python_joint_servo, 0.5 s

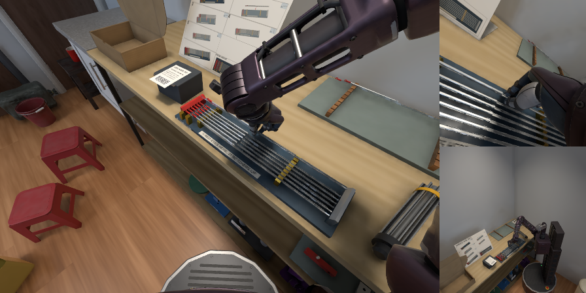R joints 136 13 -136 121 90 -71 147, 453 -84 802, 6 5 -100, 62 -79 0, 1, tips 12 31 105, 20 43 106, 5 46 105, -8 34 52, -18 34 47. Torso joints 432. Base. Head 2 52. Camera 125 1 1146, 62 2 -79, 4 -100 0
arm.servo_j([2.368, 0.223, -2.368, 2.109, 1.575, -1.241, 2.562])
arm.gripper.move(0.001)
arm.move_thumb(0.012, 0.031, 0.105)
arm.move_index(0.020, 0.043, 0.106)
arm.move_middle(0.005, 0.046, 0.105)
arm.move_ring(-0.008, 0.034, 0.052)
arm.move_little(-0.018, 0.034, 0.047)
torso.move(0.432)
base.move(0.000, 0.000, 0.000)
head.move(0.035, 0.907)

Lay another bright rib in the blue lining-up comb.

arm.servo_j([2.338, 0.206, -2.374, 2.092, 1.583, -1.247, 2.565])
arm.gripper.move(0.000)
arm.move_thumb(0.014, 0.034, 0.104)
arm.move_index(0.020, 0.044, 0.105)
arm.move_middle(0.005, 0.044, 0.104)
